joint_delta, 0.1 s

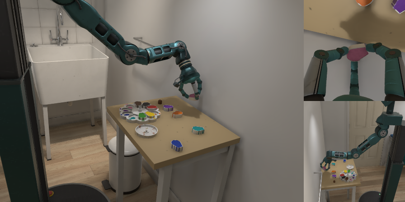R joints -12 41 58 -42 -89 -66, 674 39 899, 42 2 -91, 9 99 6, 42, tips 0 -24 152, 33 19 152, -22 13 153. Torso joints 708. Base. Camera 127 -958 1344, 28 87 -41, 96 -28 7

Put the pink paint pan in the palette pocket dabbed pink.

R499561405583405687485t500510496i491495498m517490492
